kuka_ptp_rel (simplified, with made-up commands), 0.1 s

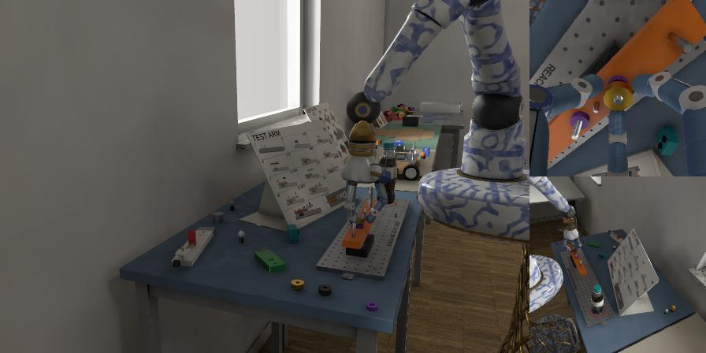R joints -72 33 -37 125 36 33 -6, 342 241 104, 0 0 -100, 97 25 0, 31, tips 0 -23 147, 20 12 147, -21 12 146. Torso joints 582. Base. Camera 154 1239 445, 38 -89 -24, -92 -39 -2

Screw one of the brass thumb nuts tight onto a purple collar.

PTP_REL {A1 2.90, A2 -0.97, A3 3.35, A4 0.05, A5 -3.31, A6 -0.77, A7 -9.55}
GRIP(31.3)
